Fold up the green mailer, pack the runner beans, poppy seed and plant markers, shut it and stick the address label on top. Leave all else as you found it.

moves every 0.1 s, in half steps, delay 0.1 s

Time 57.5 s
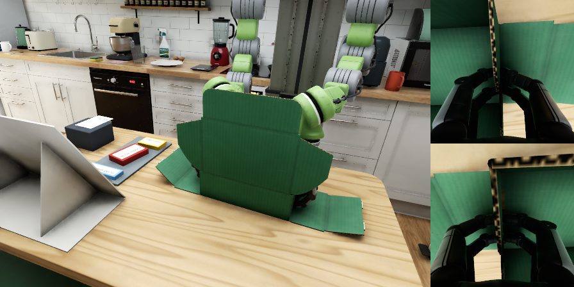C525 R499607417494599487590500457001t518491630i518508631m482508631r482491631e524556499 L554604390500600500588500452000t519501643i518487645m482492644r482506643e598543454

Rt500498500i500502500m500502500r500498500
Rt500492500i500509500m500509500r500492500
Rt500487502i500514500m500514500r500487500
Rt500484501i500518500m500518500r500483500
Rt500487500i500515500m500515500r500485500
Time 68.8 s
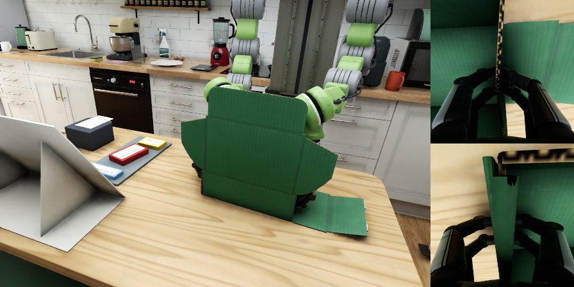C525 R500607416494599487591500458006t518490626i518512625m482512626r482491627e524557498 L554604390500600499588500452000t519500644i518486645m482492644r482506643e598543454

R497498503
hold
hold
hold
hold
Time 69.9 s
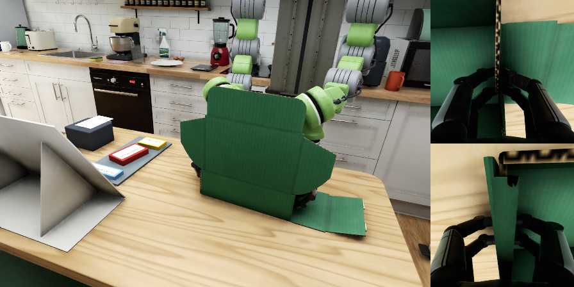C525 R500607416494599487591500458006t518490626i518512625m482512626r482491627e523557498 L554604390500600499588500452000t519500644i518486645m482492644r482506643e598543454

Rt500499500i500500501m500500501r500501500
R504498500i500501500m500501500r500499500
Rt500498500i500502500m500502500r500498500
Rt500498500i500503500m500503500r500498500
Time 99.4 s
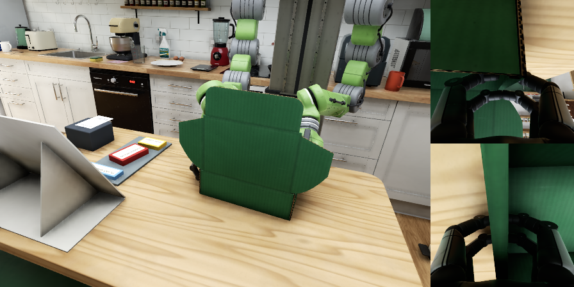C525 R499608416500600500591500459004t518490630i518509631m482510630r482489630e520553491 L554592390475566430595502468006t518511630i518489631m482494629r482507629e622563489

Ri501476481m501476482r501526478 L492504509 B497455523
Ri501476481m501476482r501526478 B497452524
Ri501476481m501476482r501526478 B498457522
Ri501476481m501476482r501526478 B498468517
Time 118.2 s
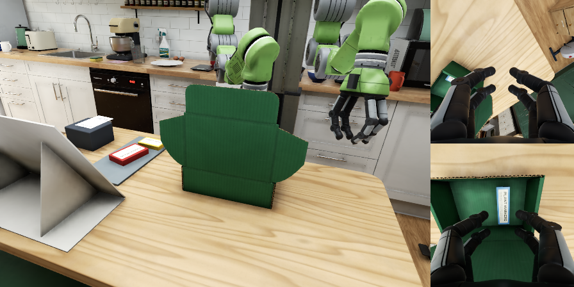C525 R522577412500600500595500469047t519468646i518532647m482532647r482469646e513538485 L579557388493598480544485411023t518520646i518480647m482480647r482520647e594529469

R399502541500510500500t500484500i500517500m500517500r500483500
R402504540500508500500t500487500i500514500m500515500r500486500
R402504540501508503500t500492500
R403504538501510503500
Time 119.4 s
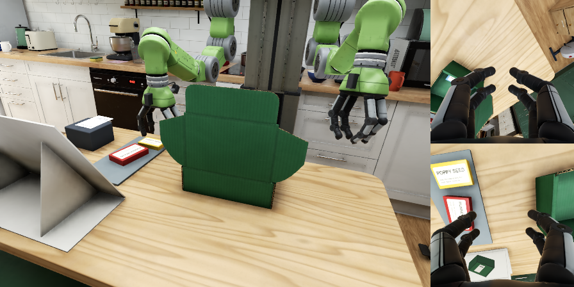C525 R458580437501600500587499451089t519447647i518553647m482553647r482448647e490542503 L579557388493598480544485411023t518520646i518480647m482480647r482520647e594529469

R407502538499508502500
R404502539499510502500
R412502538501508503500
R446500524501504503500
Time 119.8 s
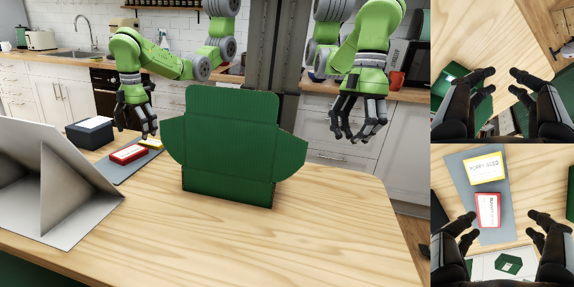C525 R436581446501600500583499445089t519447647i518553647m482553647r482448647e481541504 L579557388493598480544485411023t518520646i518480647m482480647r482520647e594529469

hold
R502498501
hold
R504504502
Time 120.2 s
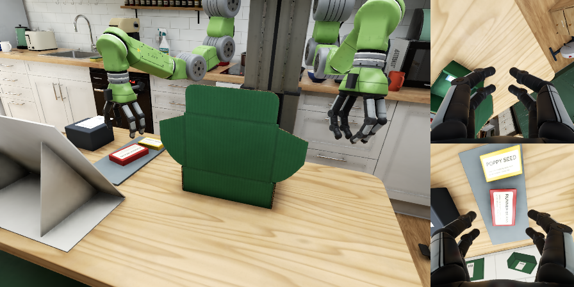C525 R429581449500600500582500443089t519447647i518553647m482553647r482448647e478541504 L579557388493598480544485411023t518520646i518480647m482480647r482520647e594529469

R502534501
R502566501
R502578501
R502574501498502499500
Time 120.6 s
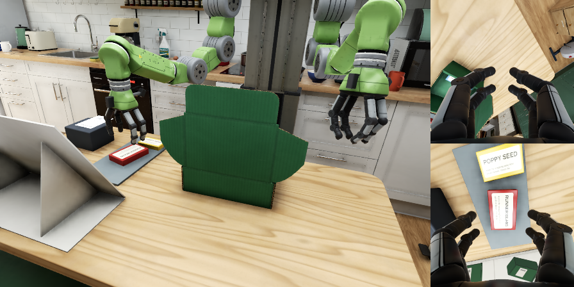C525 R429589449500600501582500443089t519447647i518553647m482553647r482448647e479545505 L579557388493598480544485411023t518520646i518480647m482480647r482520647e594529469

R502560501
R503544503
R503522503499500502500
hold
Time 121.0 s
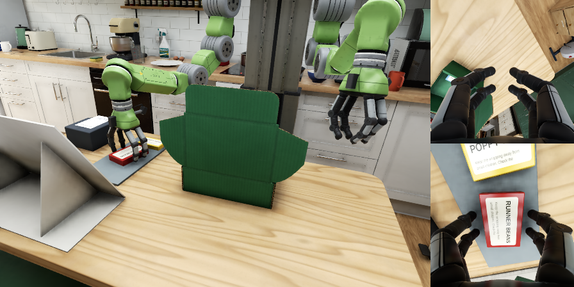C525 R430602448501600500582500443089t519447647i518553647m482553647r482448647e480551506 L579557388493598480544485411023t518520646i518480647m482480647r482520647e594529469

hold
hold
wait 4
Rt500508500i500495500m500495500r500506500
Rt500514500i500490500m500490500r500511500
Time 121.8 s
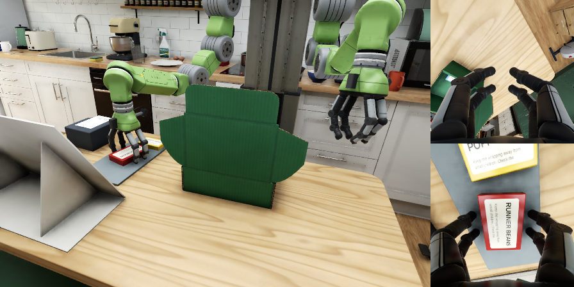C525 R430603449500600500582500443089t519447647i518553647m482553647r482448647e480551506 L579557388493598480544485411023t518520646i518480647m482480647r482520647e594529469

Ri500489500m500489500r500512500
Rt500506500i500489500m500489500r500511500
Rt500490500i500495500m500495500r500505500
Rt500492500i500499500m500499500r500501500
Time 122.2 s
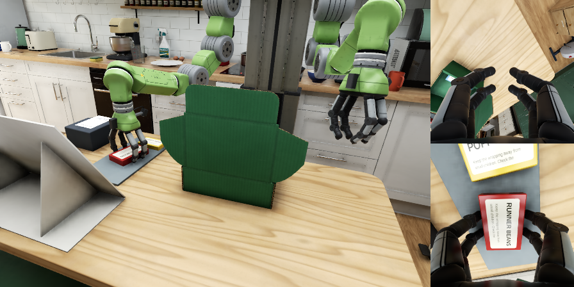C525 R430603449500600500582500443067t519459647i518543647m482543647r482459647e480551506 L579557388493598480544485411023t518520646i518480647m482480647r482520647e594529469

Rt500502500i500489499m500489499r500512499
Rt500514499i500479496m500479496r500522496
Rt500518498i500473494m500473494r500528494
Rt500513498i500476495m500475495r500529494
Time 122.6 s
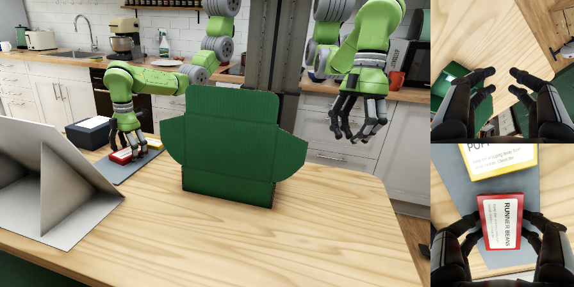C525 R430603449500600500582500443065t519458647i518539647m482540647r482459647e480551506 L579557388493598480544485411023t518520646i518480647m482480647r482520647e594529469

R506474501
R514434497500498500500
R538422488500496500500
R569442476500492500500
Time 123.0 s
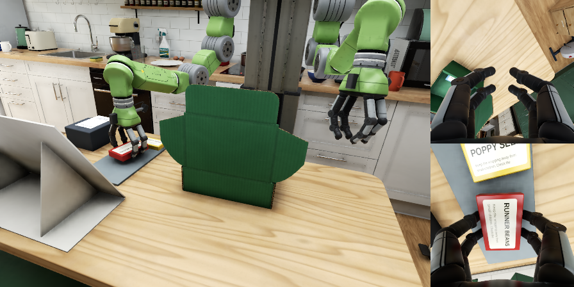C525 R431597448500600500582500443064t519458647i518538646m482539646r482459647e480550506 L579557388493598480544485411023t518520646i518480647m482480647r482520647e594529469

R591464465500490500500
R599472462501490498500
R599476462501488498500
R597476463501488498500
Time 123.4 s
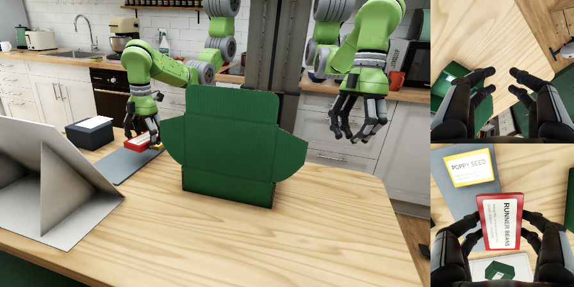C525 R449587441499600500586500449064t519458647i518538646m482539646r482459647e487547504 L579557388493598480544485411023t518520646i518480647m482480647r482520647e594529469

R597476463501488498500
R597476463500488500500
R598476466500490500500
R598474464499490497500
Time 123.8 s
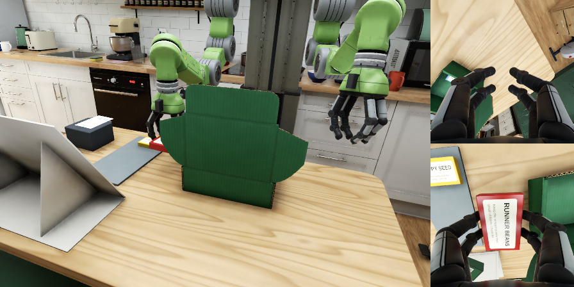C525 R470582432499600500590501457064t519458647i518538646m482539646r482459647e494545501 L579557388493598480544485411023t518520646i518480647m482480647r482520647e594529469

R597478463499488497500
R597484463499488497500
R598492464500490500500
R596504465500490500500
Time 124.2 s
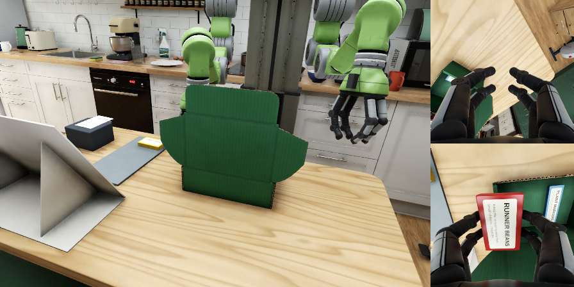C525 R491578424500600500594500465064t519458647i518538646m482539646r482459647e501542495 L579557388493598480544485411023t518520646i518480647m482480647r482520647e594529469

R575508474499492497500
R535504489
R506500501498498499500
hold
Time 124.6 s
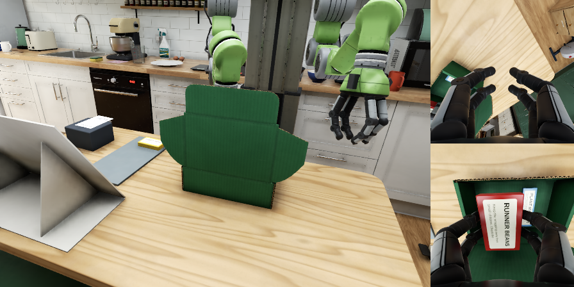C525 R507580417500600501595501469064t519458647i518538646m482539646r482459647e507542490 L579557388493598480544485411023t518520646i518480647m482480647r482520647e594529469

hold
hold
hold
R497498503
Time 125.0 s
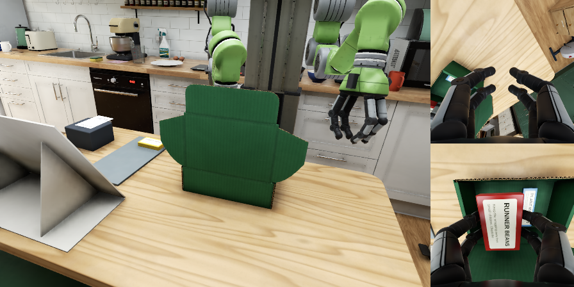C525 R506579418500600500595500470064t519458647i518538646m482539646r482459647e507543490 L579557388493598480544485411023t518520646i518480647m482480647r482520647e594529469

R497498503
hold
hold
R498540504e499520506 Le499498497
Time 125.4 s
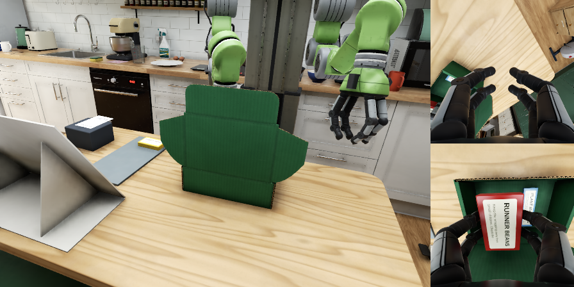C525 R506580418500600500595500470064t519458647i518538646m482539646r482459647e506543490 L579557388493598480544485411023t518520646i518480647m482480647r482520647e594529469

R498582504
R498594504
R499586502
R498568504
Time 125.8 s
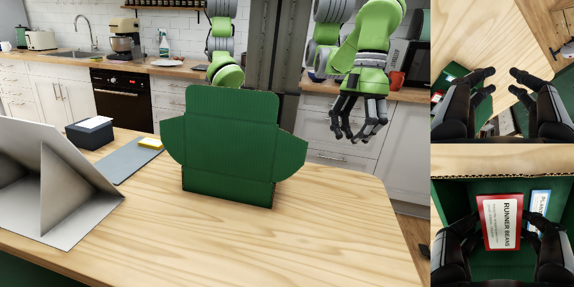C525 R506596418499600501595501470064t519458647i518538646m482539646r482459647e506549492 L579557388493598480544485411023t518520646i518480647m482480647r482520647e594529469

R499544502
R501520503
R500504504498500499500
hold
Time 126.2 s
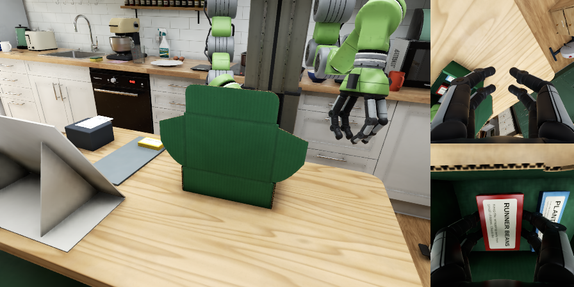C525 R506605418500600500595501470064t519458647i518538646m482539646r482459647e506553494 L579557388493598480544485411023t518520646i518480647m482480647r482520647e594529469

hold
R499500502t500509499i500483497m500482497r500522496
Rt500503500i500494500m500494500r500508500
Rt500499500i500501500m500501500r500499500
Rt500499500i500501500m500501500r500499500
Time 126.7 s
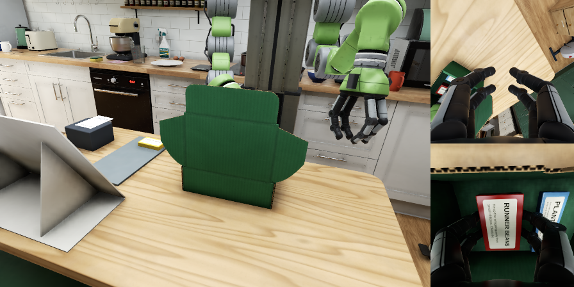C525 R506605418500600500595500470065t519458647i518539646m482539646r482459647e506554494 L579557388493598480544485411023t518520646i518480647m482480647r482520647e594529469

Rt500498500i500501500m500501500r500499500
Rt500498500i500501500m500501500r500498500
Rt500497500i500503500m500503500r500497500
Ri500503500m500504500r500497500
Rt500499500r500498500
hold
R499492502t500501500m500501500
R499464502m500499500
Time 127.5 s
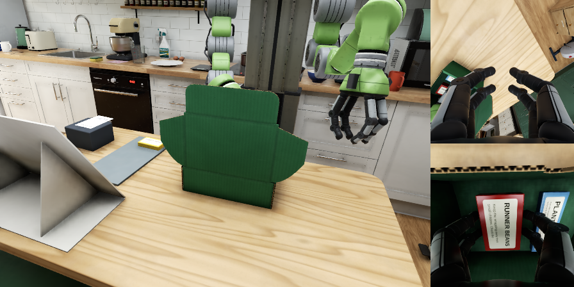C525 R506605418500600500595500470074t519453647i518543646m482544647r482454647e506554494 L579557388493598480544485411023t518520646i518480647m482480647r482520647e594529469

R499432502i500502500m500501500
R501416503
R501414503i500502500r500501500
R499416502
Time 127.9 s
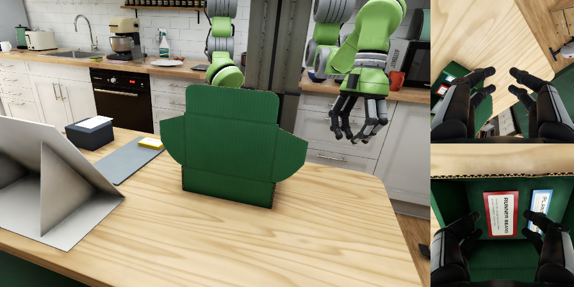C525 R506592418500600499595500470074t519454647i518545647m482545647r482454647e506550493 L579557388493598480544485411023t518520646i518480647m482480647r482520647e594529469

R500420500
R499450502
Re500470500 Le499502497
R499496502
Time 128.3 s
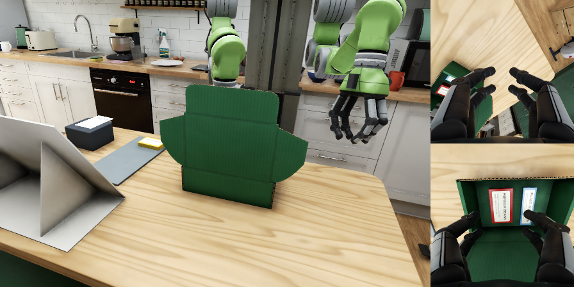C525 R506577418500600500595500470075t519454647i518545647m482545647r482455647e506541491 L579557388493598480544485411023t518520646i518480647m482480647r482520647e594529469

hold
hold
R467502531500502500500t500497500i500503500m500503500r500497500
R432504562500504500500t500492500i500509500m500509500r500491500
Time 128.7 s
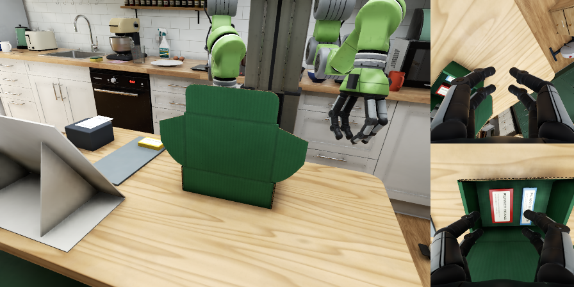C525 R506577418500600500595500470075t519454647i518545647m482545647r482455647e506539491 L579557388493598480544485411023t518520646i518480647m482480647r482520647e594529469

R419502572500504500500t500487500i500513500m500514500r500486500
R418502573500504500500t500486500i500514500m500514500r500486500
R419504572500504500500
R420504568502504501500
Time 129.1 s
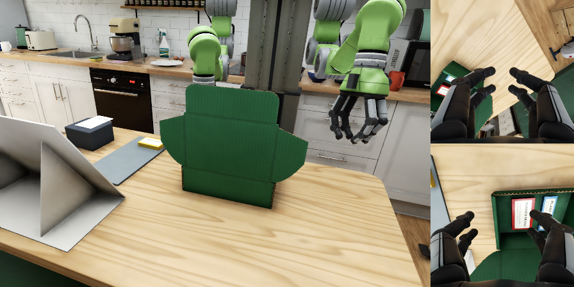C525 R490578432500600499595500467101t519441647i518558647m482558647r482442647e501541504 L579557388493598480544485411023t518520646i518480647m482480647r482520647e594529469

R420504568502504501500
R420504570502504501500
R421506571502504501500
R421504571501504503500
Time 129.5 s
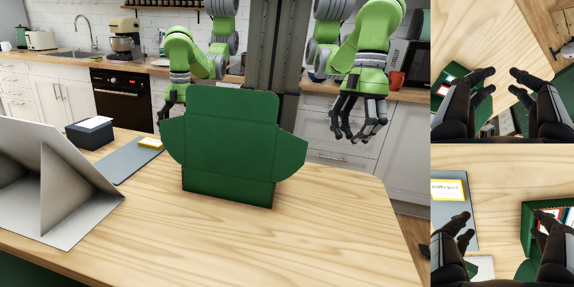C525 R473579447501600499593499465110t519437647i518562647m482562647r482438647e498542515 L579557388493598480544485411023t518520646i518480647m482480647r482520647e594529469

R420504570501506503500
R420504570
R420504570502504501500
R426504566502504501500
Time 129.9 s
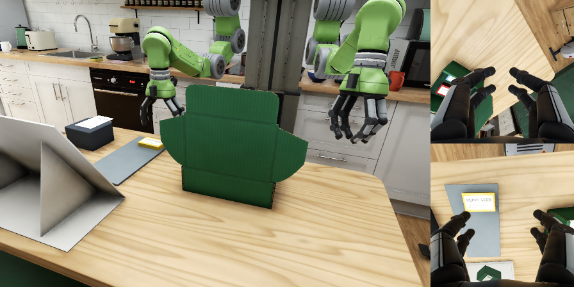C525 R455580462500600499592499461110t519437647i518562647m482562647r482438647e497543522 L579557388493598480544485411023t518520646i518480647m482480647r482520647e594529469

R454502541
R485500515
hold
hold
